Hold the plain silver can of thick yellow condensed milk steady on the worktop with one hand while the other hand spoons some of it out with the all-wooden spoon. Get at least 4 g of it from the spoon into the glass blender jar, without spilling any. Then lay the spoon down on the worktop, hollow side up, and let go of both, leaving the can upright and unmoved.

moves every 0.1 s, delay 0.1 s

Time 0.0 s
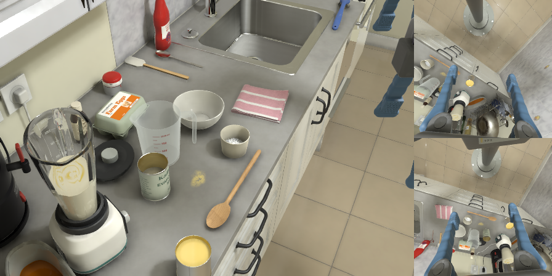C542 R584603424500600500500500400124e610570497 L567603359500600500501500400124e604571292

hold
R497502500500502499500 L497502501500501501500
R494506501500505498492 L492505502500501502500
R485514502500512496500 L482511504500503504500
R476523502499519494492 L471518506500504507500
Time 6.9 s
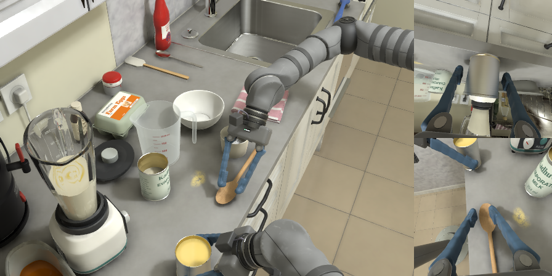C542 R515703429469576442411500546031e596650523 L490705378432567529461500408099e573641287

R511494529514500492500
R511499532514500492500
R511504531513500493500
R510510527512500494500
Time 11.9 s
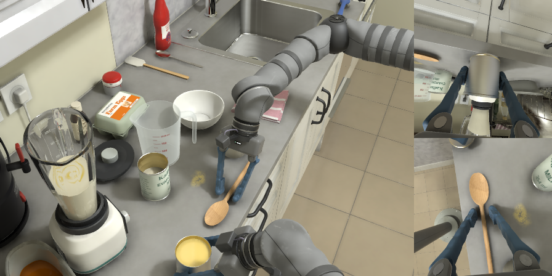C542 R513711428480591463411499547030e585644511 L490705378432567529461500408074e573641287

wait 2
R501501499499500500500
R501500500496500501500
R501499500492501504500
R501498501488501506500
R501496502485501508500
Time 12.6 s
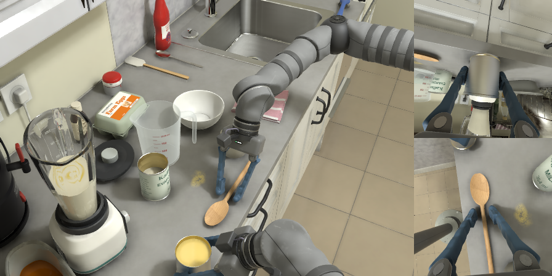C542 R514711428477588458412500547030e588647515 L490705378432567529461500408074e573641287

R501495503484500509500
R501495503484500509500
R501496502486500507500
R501497501490500505500
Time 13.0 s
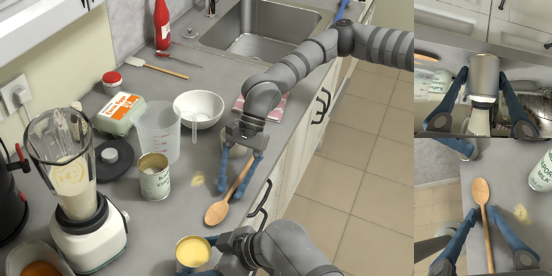C542 R514709429469576443412500547030e597654522 L490705378432567529461500408074e573641287

R500498501494500503500
hold
hold
hold
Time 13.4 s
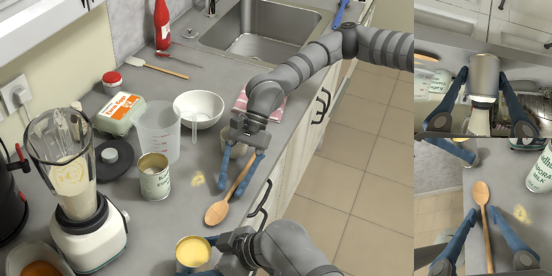C542 R514709429467571438412500547030e599656524 L490705378432567529461500408074e573641287

hold
R500502500
R500503500
R500505500
R500505500
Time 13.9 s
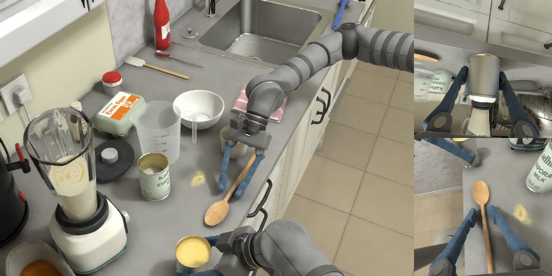C542 R514709429467571438412500547030e599657524 L490705378432567529461500408074e573641287

R500505500
R500505500
R500506500
R500500500
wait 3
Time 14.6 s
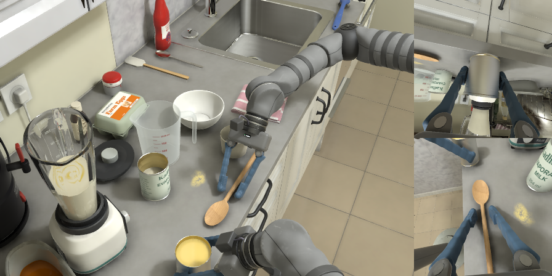C542 R514710429467571438412500547030e599657524 L490705378432567529461500408074e573641287

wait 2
R500501500500500500490
R500502500500500500490
R500503500500500500490
hold
R500502500500500500477
hold
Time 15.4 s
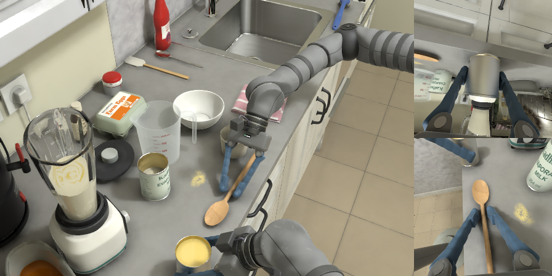C542 R514710429466571438412500547021e600657524 L490705378432567529461500408074e573641287

hold
hold
hold
hold
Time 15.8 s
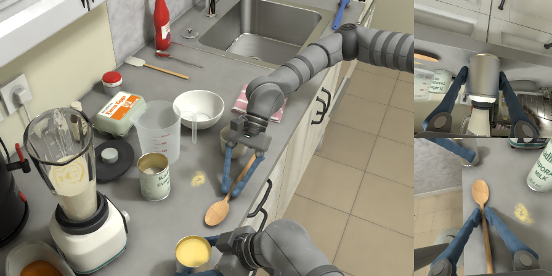C542 R514710429466571438412500547009e600657524 L490705378432567529461500408074e573641287

hold
R500499500
R500495500501500499500
R500488500503500498500
R499480499505500498500
R499471499506500497500
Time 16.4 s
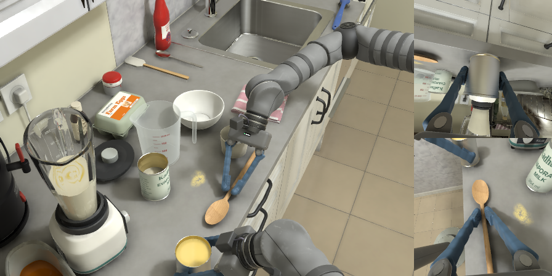C542 R514707429467573440412500547009e598655524 L490705378432567529461500408074e573641287

R500464499508500496500
R500457499509500495500
R499453498511500494500
R497450495512500493500
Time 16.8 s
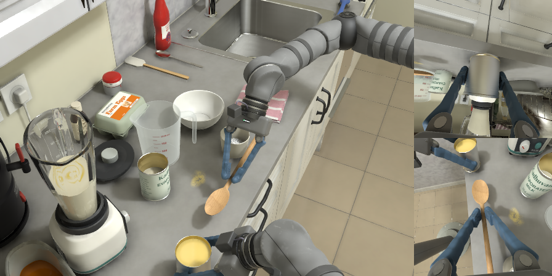C542 R514693429471580447412500547009e593644521 L490705378432567529461500408074e573641287

R496450490514500492500
R493453479516500491500
R490458470518500491500
R487469461518500491500
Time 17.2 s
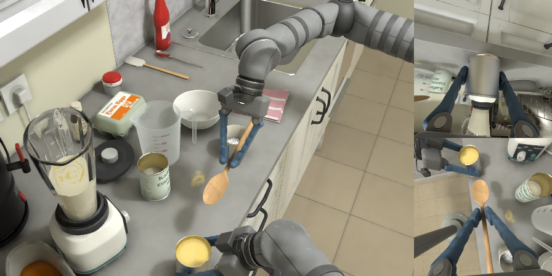C542 R512677423480591462412501547009e582628507 L490705378432567529461500408074e573641287

R486479456517500491500
R485489455515500492500
R485494455514500494500
R486498458512500495500
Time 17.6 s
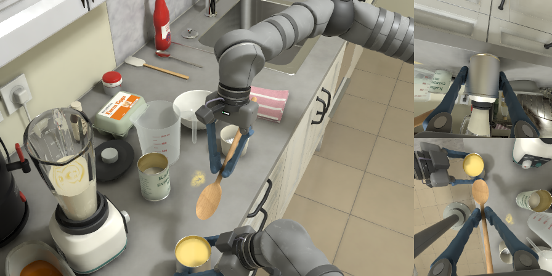C542 R507671408491598480412501547009e572616479 L490705378432567529461500408074e573641287

R487499461511500496500
R489500467509500496500
R491499473508500497500
R493499480506500498500
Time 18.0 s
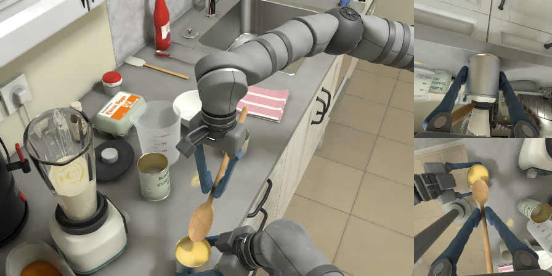C542 R503671396497600492412501547009e569613453 L490705378432567529461500408074e573641287

R496499487
hold
R499500498
hold
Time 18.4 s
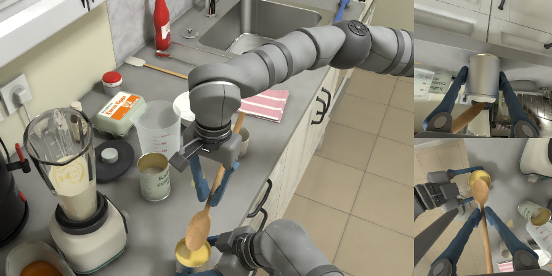C542 R502671392497600495412500547009e570613445 L490705378432567529461500408074e573641287

hold
hold
R500502500
R499504499
R499508498
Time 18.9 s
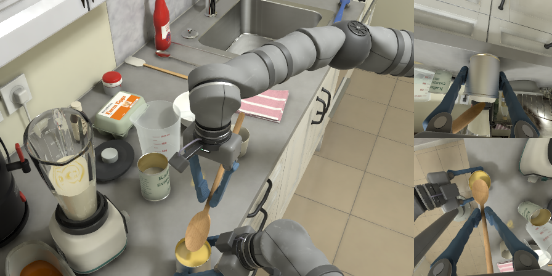C542 R501672392497600495412500547009e570614445 L490705378432567529461500408074e573641287

R499512497
R498516497
R498517497
R497517496
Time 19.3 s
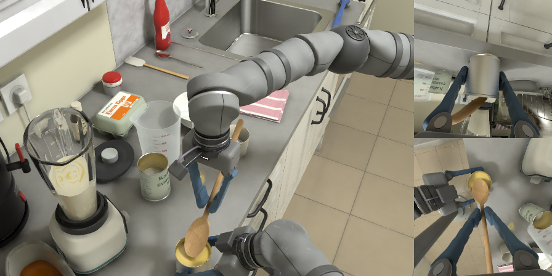C542 R501677391498600495412500547009e569617444 L490705378432567529461500408074e573641287

R498516495499500500500
R498515495
R498513495
R497510495
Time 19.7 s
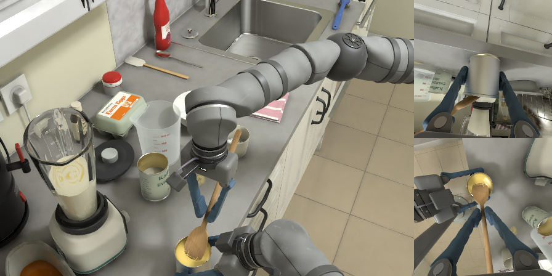C542 R500682390498600494412501547009e569620443 L490705378432567529461500408074e573641287

R498508496
R498506497
R499504499
hold
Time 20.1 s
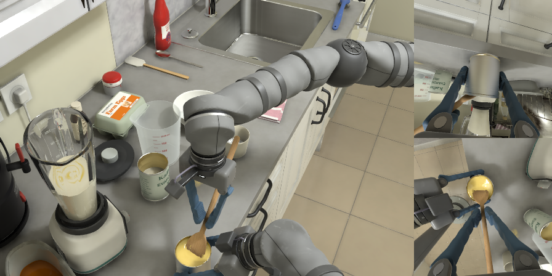C542 R499684388498600494412501547010e569622441 L490705378432567529461500408074e573641287

R500501500
R501500503497500502500
R502498505493500504500
R504496509487500506500
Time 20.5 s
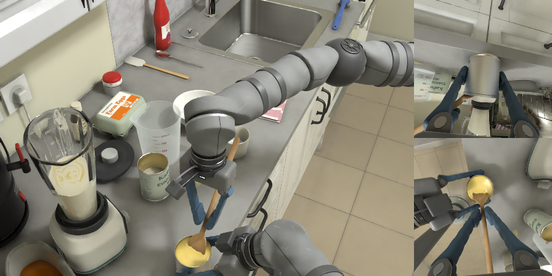C542 R500685389495600492412500547010e568622447 L490705378432567529461500408074e573641287

R506495510482500508500
R506497511479500510500
R506499510478500511500
R505502508478500511500
